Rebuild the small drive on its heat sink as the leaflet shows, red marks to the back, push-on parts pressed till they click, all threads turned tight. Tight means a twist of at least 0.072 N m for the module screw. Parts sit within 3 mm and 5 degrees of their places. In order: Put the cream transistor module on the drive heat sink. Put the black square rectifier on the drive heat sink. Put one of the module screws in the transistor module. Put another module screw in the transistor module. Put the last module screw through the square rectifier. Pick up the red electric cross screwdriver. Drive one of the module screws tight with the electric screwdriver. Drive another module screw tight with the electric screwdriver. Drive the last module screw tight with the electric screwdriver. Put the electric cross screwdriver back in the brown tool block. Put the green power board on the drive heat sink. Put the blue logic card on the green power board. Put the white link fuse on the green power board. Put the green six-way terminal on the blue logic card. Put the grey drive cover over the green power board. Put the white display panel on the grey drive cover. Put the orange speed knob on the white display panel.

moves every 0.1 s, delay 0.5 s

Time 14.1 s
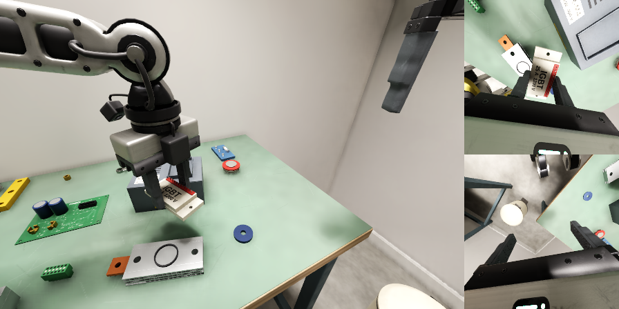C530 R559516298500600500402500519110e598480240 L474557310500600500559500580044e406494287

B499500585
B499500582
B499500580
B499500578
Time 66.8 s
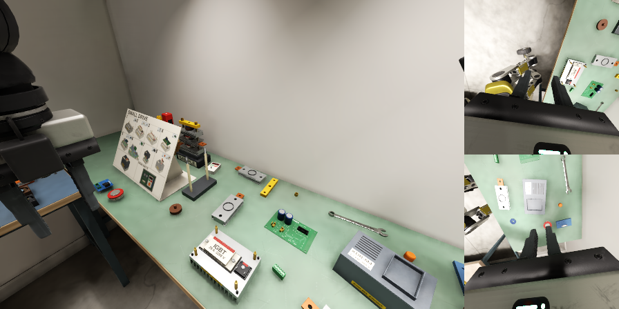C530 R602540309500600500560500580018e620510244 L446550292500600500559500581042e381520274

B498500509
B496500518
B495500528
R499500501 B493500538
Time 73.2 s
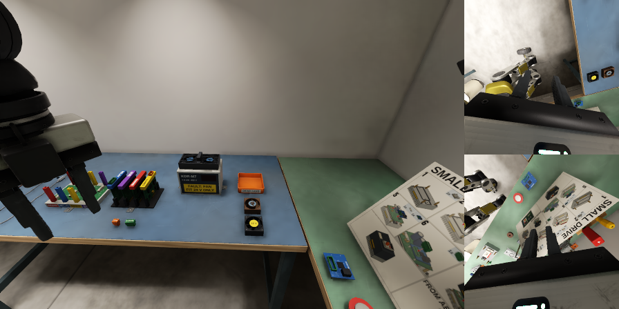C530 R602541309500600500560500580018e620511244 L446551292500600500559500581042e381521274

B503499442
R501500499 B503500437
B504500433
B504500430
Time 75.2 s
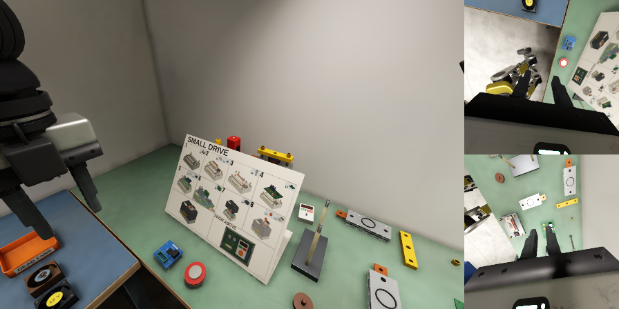C530 R603541309499600500560500580018e620511243 L446551292500600500560500580042e381520274

B504499425
B504500428
B503500432
B503500436
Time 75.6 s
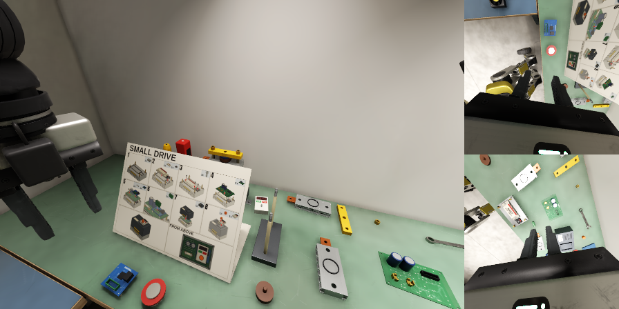C530 R603541309499600500560500580018e620511243 L446551292500600500560500580042e381520274

B503500441
B503500445
B503500449
B503500454
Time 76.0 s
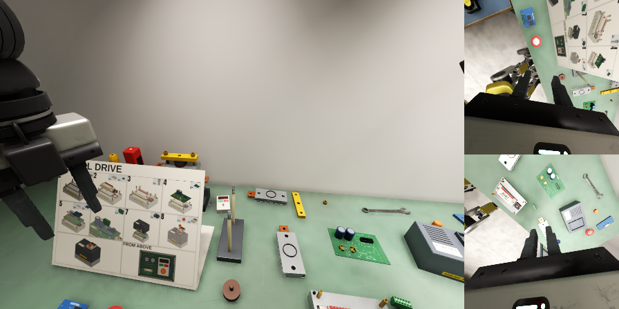C530 R603541309499600500560500580018e620511243 L446551292500600500560500580042e381520274

B502500460
R499500501 B502500466
L499500499 B501500471
L499500500500499500500 B501500477
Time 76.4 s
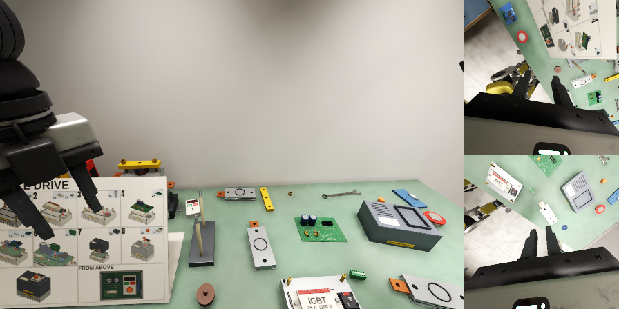C530 R603541309499600500560500580018e620511243 L446551292500600500560500580042e381520274

B501500482
R499500501 L500500500 B501500488
R499500501
hold
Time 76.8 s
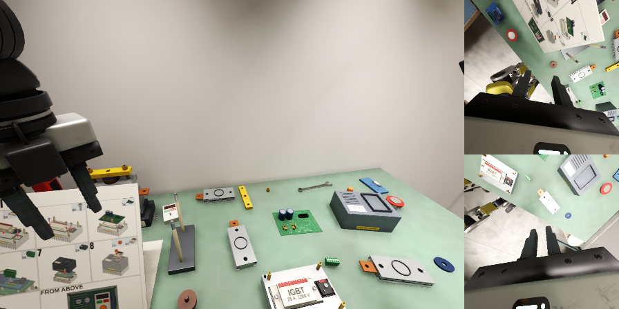C530 R603541309499600500560500580018e620511244 L446551292500600500560500580042e381520274

hold
hold
hold
L494501506500498500520
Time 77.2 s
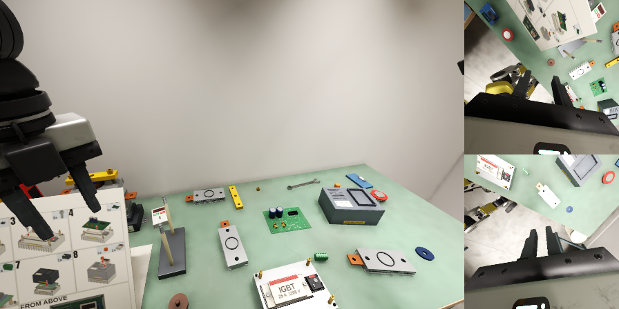C530 R602541309499600500560500580018e620511244 L446551292500600500559500581042e381520274

L486503514500496500500
L477506525500493500500
L470507532500490500500
L465508536500489500500
L464508538500489500500
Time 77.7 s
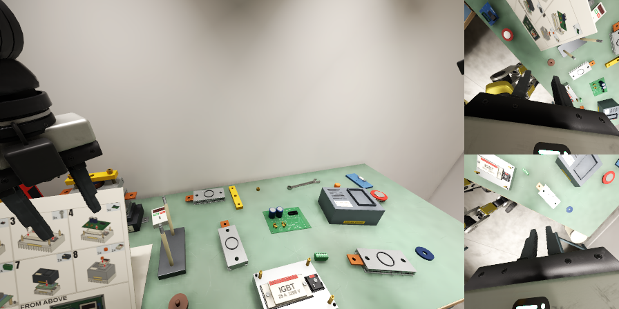C530 R602541309500600500560500580018e620511244 L446551292500600500559500581042e380521273

L463508539500488501500
L462508539501488501500
L460509537501488501500
L458509535501488501500
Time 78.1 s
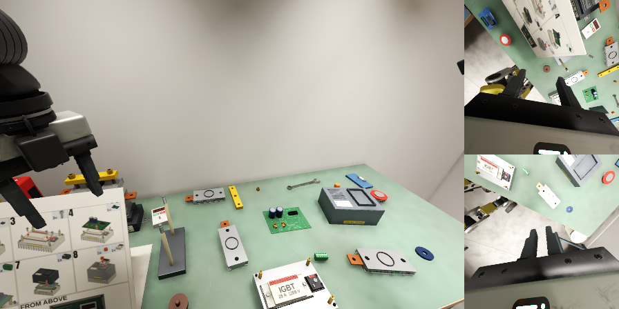C530 R602541309500600500560500580018e620511244 L435553303500600499549500587062e378527270

L456508532501488501500
L454508528500488500500
L452508524500488500500
L451509521501488501500e501498501
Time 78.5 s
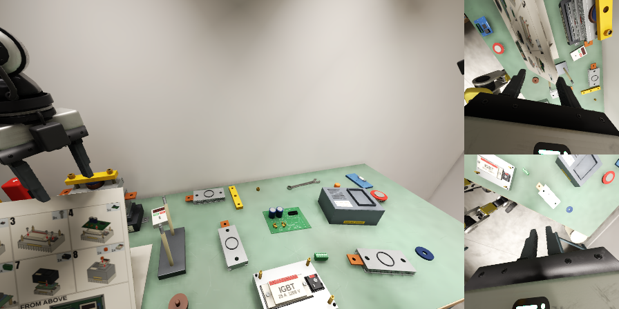C530 R602541309500600500560500580018e620511244 L419556319500600499534501594062e377530269

L450508518501488501500e501497501
L449507516501488501500
L448508515501488501500
L448508515500488501500
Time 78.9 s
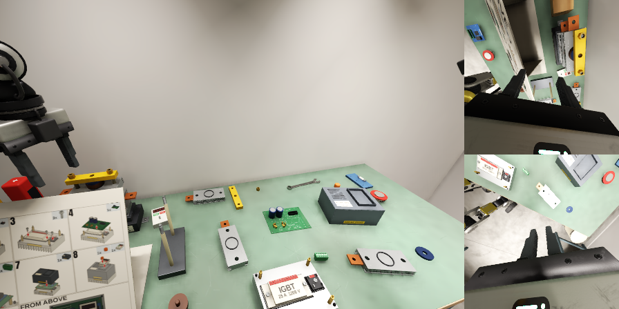C530 R602541309500600500560500580018e620511244 L400560332501600498516502599062e377531269

L452507514500489500500
L458507512501491501500
L469510509501493501500
L480513506500496501500
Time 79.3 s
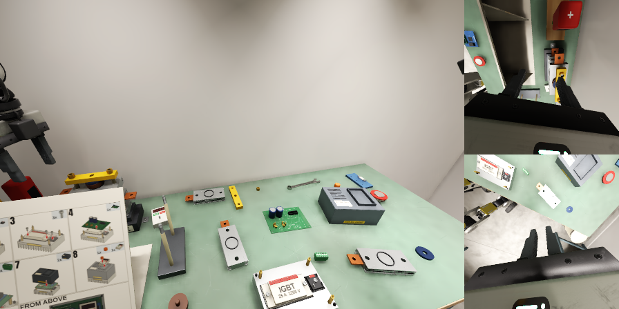C530 R602540309500600500560500580018e620511244 L379564339500600499499501600062e378529271

L490513504500498501500
L497510502
L500506501501500500500
hold
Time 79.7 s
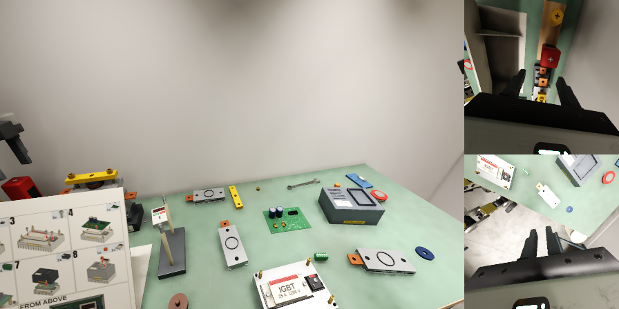C530 R602540309500600500560500580018e620511244 L360567344500600499484501599062e382528278

hold
hold
L499506500500499500500
L499513500
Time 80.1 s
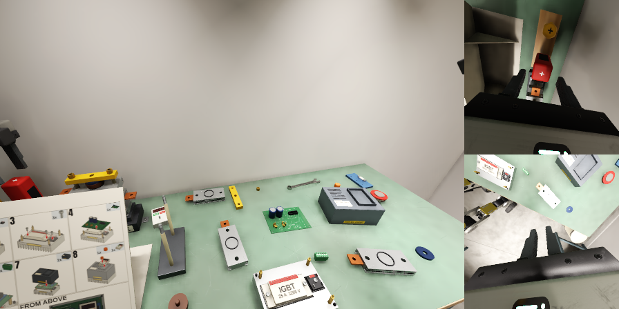C530 R602540309500600500560500580018e620511244 L356572345500600498481502598062e382529280

L500521500
L500525500
L500526499
L500525500
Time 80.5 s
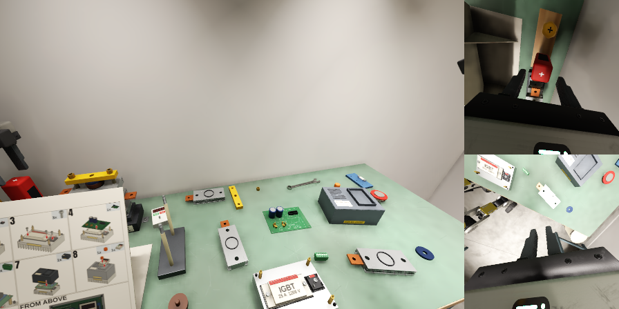C530 R602540309500600500560500580018e620511244 L356573345500600499480501598062e382529280

L500521500501500499500
L500516500
L500511500
L500508500
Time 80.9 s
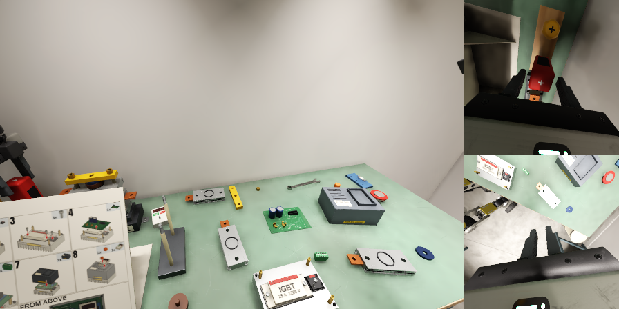C530 R602540309500600500560500580018e620511244 L356583345500600499480501598062e381532278

L500504500
hold
hold
L500500500500500500470
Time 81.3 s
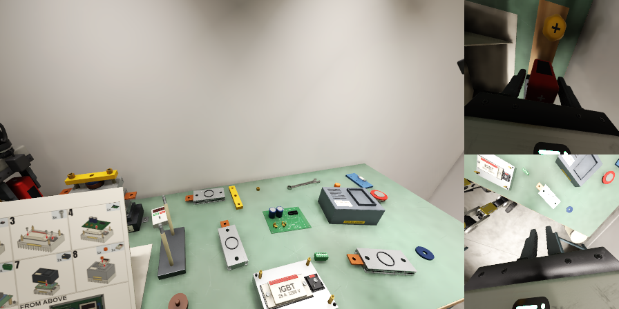C530 R602540309500600500560500580018e620511244 L356590345501600500480500598062e381534278

hold
hold
hold
hold
hold
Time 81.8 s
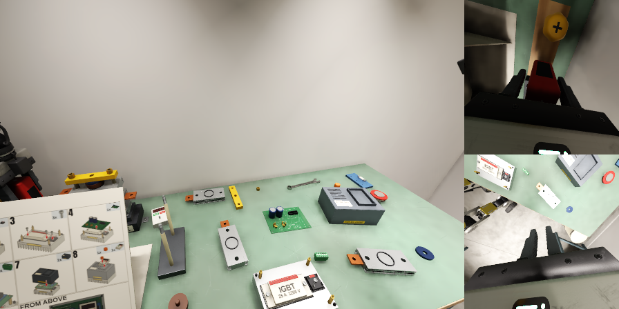C530 R602540309500600500560500580018e620511244 L356591345501600500480500598056e381535278

L500491500
L500480500
L500468501
L500461500e503485502
L500466500
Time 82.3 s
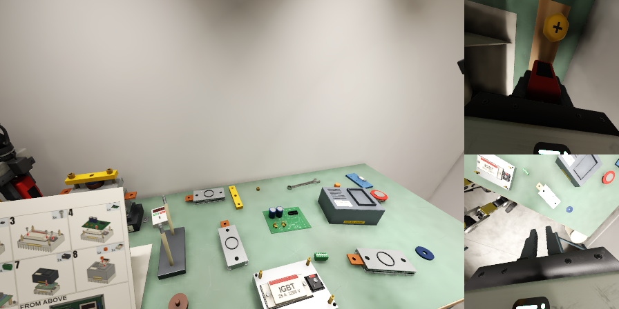C530 R602540309500600500560500580018e620511244 L356591345501600500480500598042e381535278

L501474500
L503480499
L507480498500501500500
L516480494500506500500
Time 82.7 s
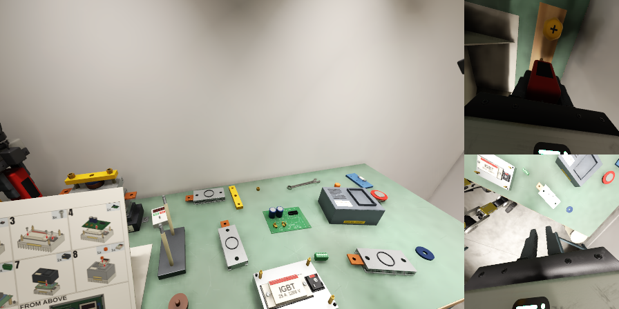C530 R602540309500600500560500580018e620511244 L356580345501600499480501598042e382531278

L526481490500512500500
L533483488500514500500
L535485489500514500500
L536486492500514500500
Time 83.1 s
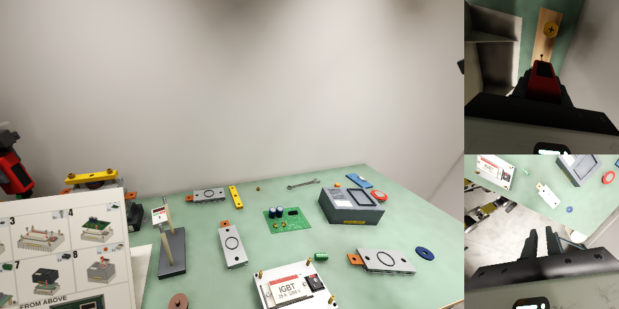C530 R602540309500600500560500580018e620511244 L357570345501600500480500598042e382528278

L536486493499514500500
L537486494499514499500
L537486496500514499500
L537486497500513500500
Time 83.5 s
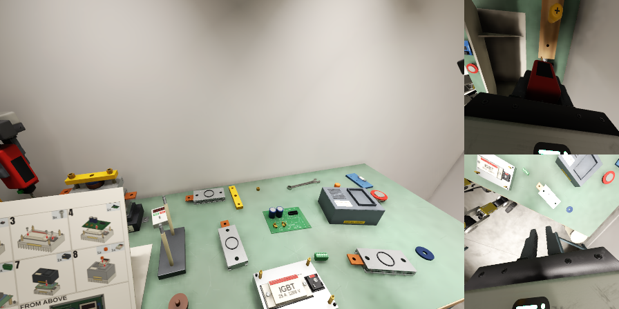C530 R602540309500600500560500580018e620511244 L370563340500600500499500600042e378529272

L537486498500513500500
L537487498500513499500
L537488498500514499500
L539488499500514500500e507489510
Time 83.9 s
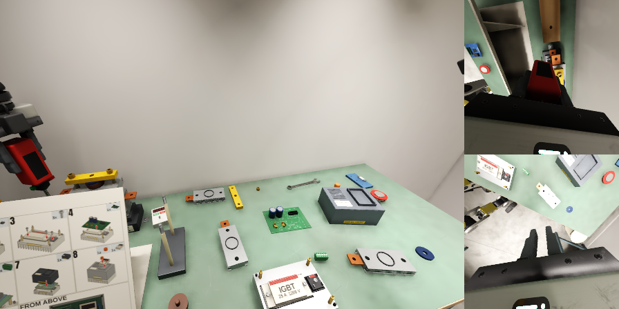C530 R602540309500600500560500580018e620511244 L385558338500600499520501598042e378529271

L542488499500514500500e509487512
L541489498500514500500
L539491498500514500500
L538493498500513499500
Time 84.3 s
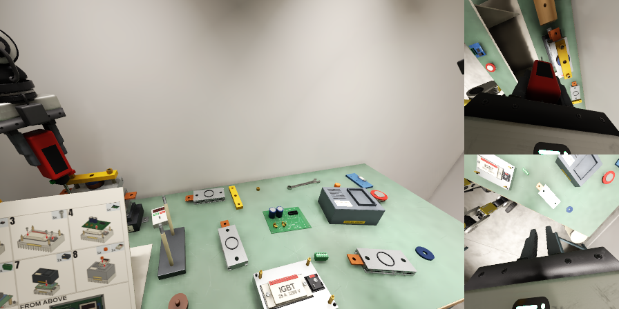C530 R602540309500600500560500580018e620511244 L401553337500600500538500592042e380526274

L538494498500512499500
L538494497500512500500
L539495496500513500500
L538498495500513500500e514490513
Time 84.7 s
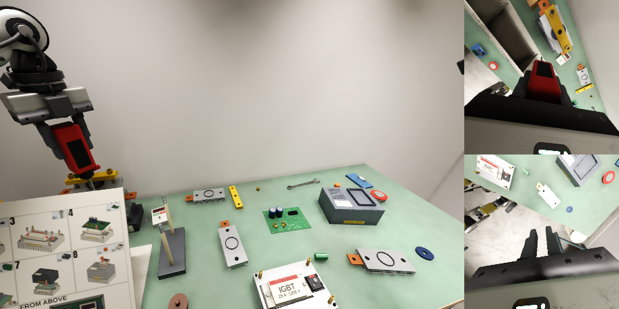C530 R602541309500600500560500580018e620511244 L418549336500600500557501582042e384522280

L538499494500512500500e514490512
L537499493500512500500e515491513
L538501492500512500500e515493513
L537503491500513499500e516494513
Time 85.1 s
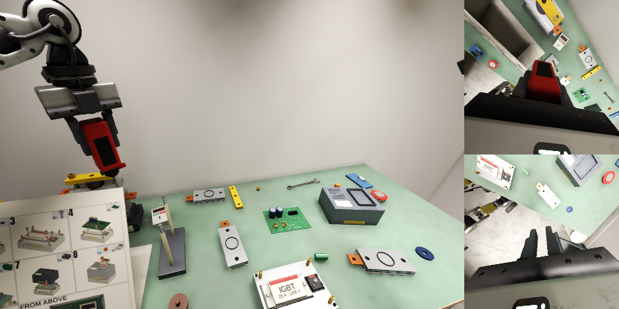C530 R602541309500600500560500580018e620511244 L434547335500600500571500570042e389518286

L538504490500513499500e517494513
L540506487500514500500e520494514
L544509484500515500500e523495516
L546512481500516500500e525496516
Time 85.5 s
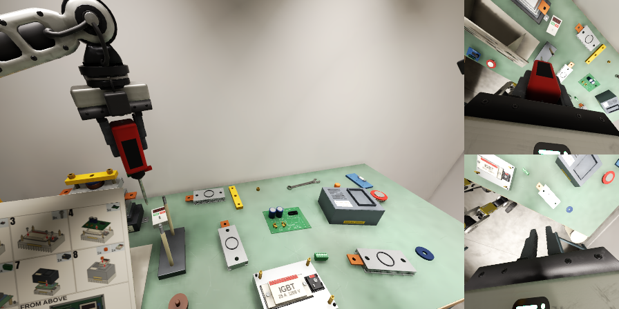C530 R602541309500600500560500580018e620511244 L451547332500600500583501556042e396515291

L547513478500517500500e528496516
L546515476500517500500e530498516
L545516476500517499500e532500516
L542516477500515499500e532500514
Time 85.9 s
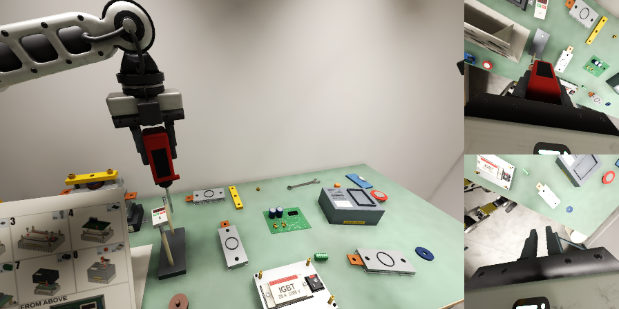C530 R602541309500600500560500580018e620511244 L468550327500600500593500538042e404512298

L538515479500514500500e532499512
L534514480500513500500e531500510
L532513481500513500500e530501508
L531512481500512499500
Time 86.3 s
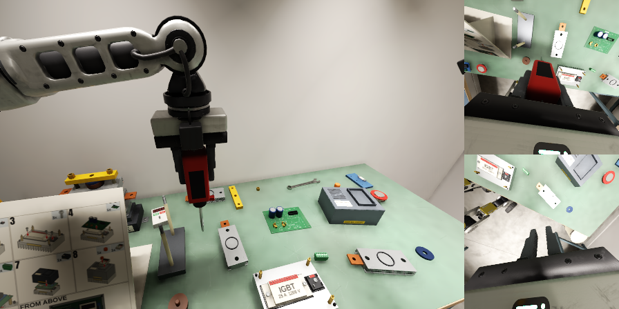C530 R602540309500600500560500580018e620511244 L488557317500600500599500513042e417511305

L531512482499512500500
L531512482500512500500
L529513483500511500500
L521516487500509499500
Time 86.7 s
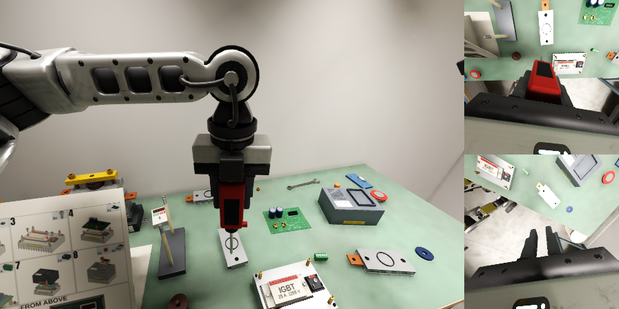C530 R602541309500600500560500580018e620511244 L503564308500600500600500493042e431511309

L513519493500505499500
L505517497500502500500
L501511499
L500505500
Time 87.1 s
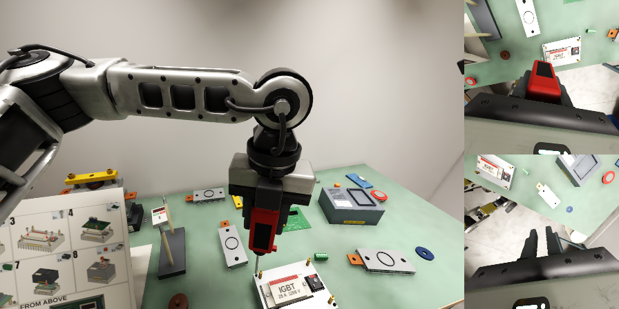C530 R602541309500600500560500580018e620511244 L516569301499600500597500476042e445513311

L500501500
hold
hold
L500502500
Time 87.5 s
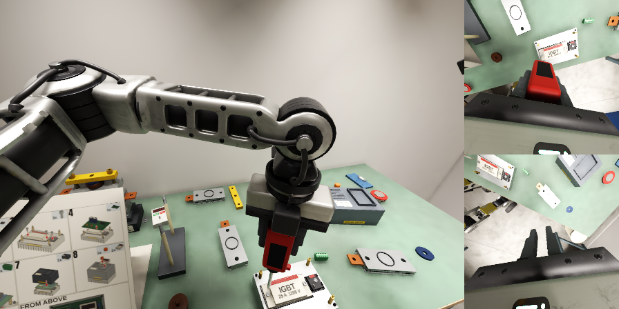C530 R602541309500600500560500580018e620511244 L519576299500600500596500471042e449517312

L501506500
L501508500
L501506500
L500505500
L500505499
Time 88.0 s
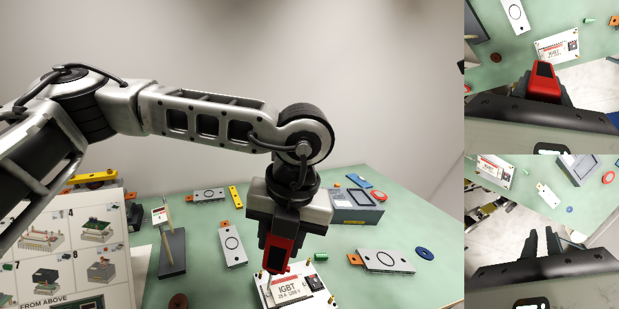C530 R602541309500600500560500580018e620511244 L520577299500600500596500471042e449517313

L500505500
L500506500
L500508500
L500510500e500500500
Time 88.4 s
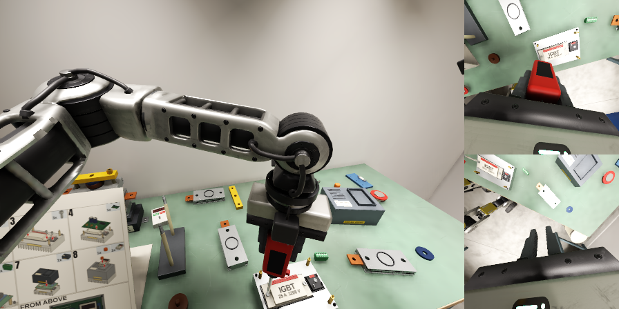C530 R602541309500600500560500580018e620511244 L520581299500600500596500471042e450519313

Le500501500
hold
hold
hold
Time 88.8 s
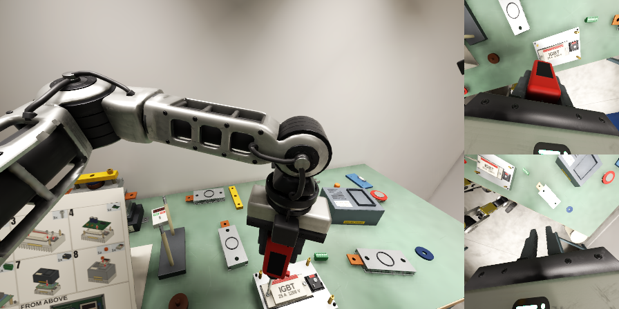C530 R602541309500600500560500580018e620511244 L520581299500600500596500472042e450519313

hold
L499509500
L498510500
hold
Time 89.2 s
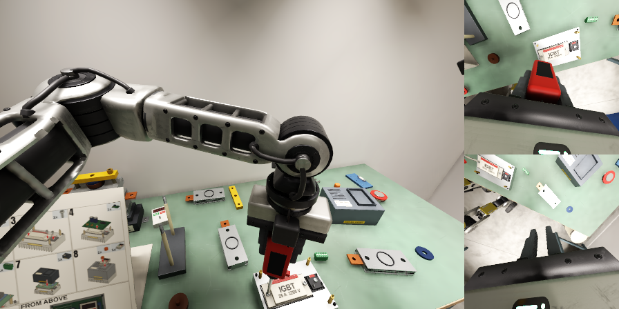C530 R602540309500600500560500580018e620511244 L520581299499600500596501472042e450518313

hold
hold
hold
L499510501
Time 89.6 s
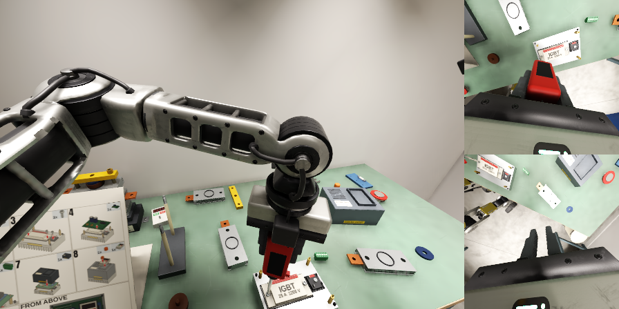C530 R602540309500600500560500580018e620511244 L520581299500600500596500472042e450518313

hold
hold
hold
L499509500
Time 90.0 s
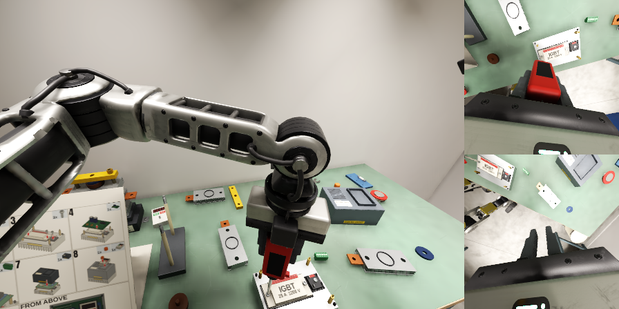C530 R602540309500600500560500580018e620511244 L520581299500600500596500472042e449519313

L498509500
hold
hold
hold
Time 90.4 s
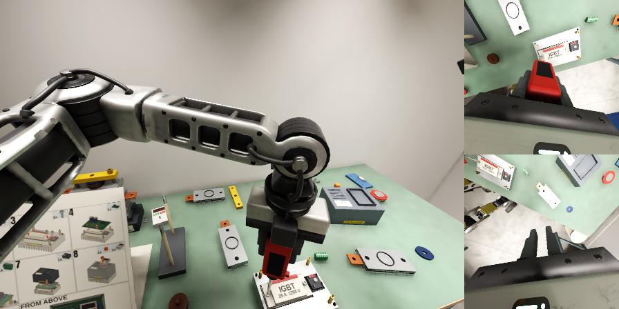C530 R602540309500600500560500580018e620511244 L520581299500600500596500471042e449519313

hold
hold
hold
L499508499
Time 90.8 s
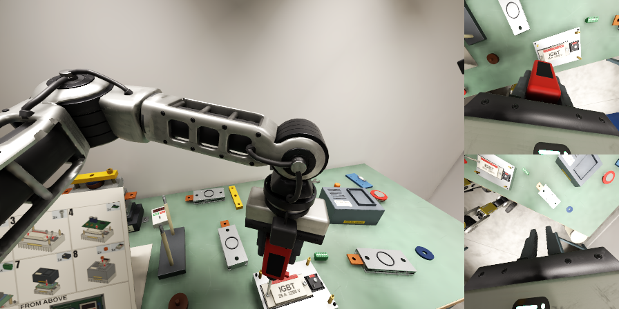C530 R602540309500600500560500580018e620511244 L520582299500600500596500472042e449519313

hold
L498509499
hold
hold
